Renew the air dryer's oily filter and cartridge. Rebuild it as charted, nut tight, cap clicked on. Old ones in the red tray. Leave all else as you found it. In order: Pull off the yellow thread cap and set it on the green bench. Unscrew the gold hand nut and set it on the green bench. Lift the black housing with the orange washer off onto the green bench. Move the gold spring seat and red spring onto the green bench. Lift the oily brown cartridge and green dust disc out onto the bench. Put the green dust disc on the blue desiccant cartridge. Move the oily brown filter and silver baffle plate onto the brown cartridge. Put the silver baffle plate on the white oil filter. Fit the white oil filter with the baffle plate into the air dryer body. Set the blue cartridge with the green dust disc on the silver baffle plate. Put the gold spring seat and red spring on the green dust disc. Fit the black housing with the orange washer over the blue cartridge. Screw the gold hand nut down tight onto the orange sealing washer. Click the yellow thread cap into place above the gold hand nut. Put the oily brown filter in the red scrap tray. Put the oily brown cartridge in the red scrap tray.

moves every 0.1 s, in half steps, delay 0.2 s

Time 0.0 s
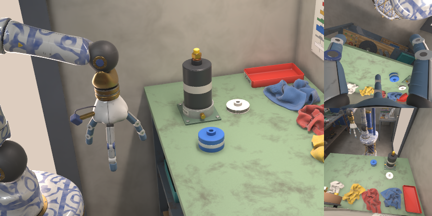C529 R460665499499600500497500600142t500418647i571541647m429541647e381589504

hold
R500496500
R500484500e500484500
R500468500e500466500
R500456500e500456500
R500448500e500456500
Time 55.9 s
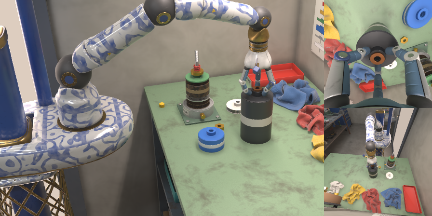C529 R570684599500600500427500569040t500471646i524514646m476514646e494601576

R500494500
R500468500
R498442503t500498500i504502500m497501500
R488438513
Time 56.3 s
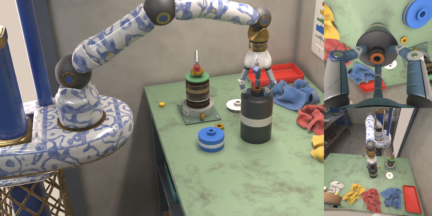C529 R570683599500600500427500569055t500464646i530517646m470518646e494600576

R475450529
R455468549
R437484563
R428494569
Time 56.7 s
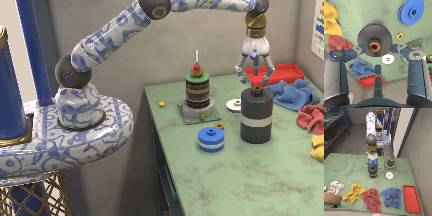C529 R568673601500600500427500569060t500462646i533519646m467519646e490595578

R427498571
R427500571
R427502571
R427502571
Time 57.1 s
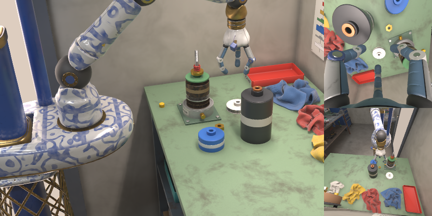C529 R552670617501600500427500569061t500462646i534519646m467519646e482586582

R425502570
R425502570
R429502567
R440502556
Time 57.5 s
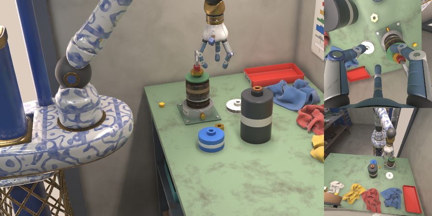C529 R539670630501600500427500569061t500462646i534519646m467519646e474580587

R455502542
R476500522
hold
hold
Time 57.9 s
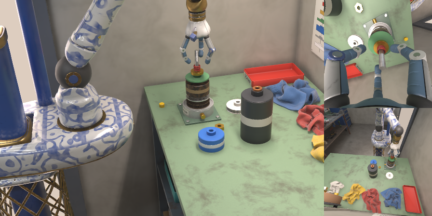C529 R524671643501600500427501569061t500462646i534519646m467519646e469577592

R501500498
R500504500
R500526500
R501548498
